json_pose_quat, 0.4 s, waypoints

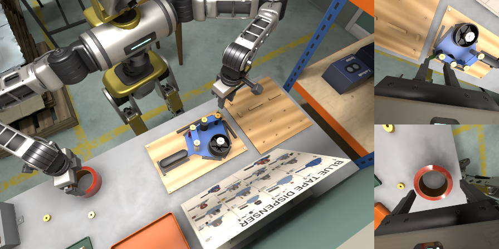R 264 -405 924, 0 0 -100, -96 29 0, 110. L 387 138 1011, 0 -2 -100, 5 -100 2, 35. Base. Camera 653 -209 1659, -38 26 -89, 61 79 -3
{"right": {"position": [0.264, -0.405, 0.924], "rotation": [0.000, -0.597, 0.803, -0.001], "gripper": 0.110}, "left": {"position": [0.387, 0.138, 1.011], "rotation": [0.009, 1.000, 0.024, 0.001], "gripper": 0.035}, "base": [0.000, 0.000, 0.000]}

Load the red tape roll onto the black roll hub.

{"left": {"position": [0.364, 0.243, 1.011], "rotation": [0.010, 1.000, 0.024, -0.005]}}
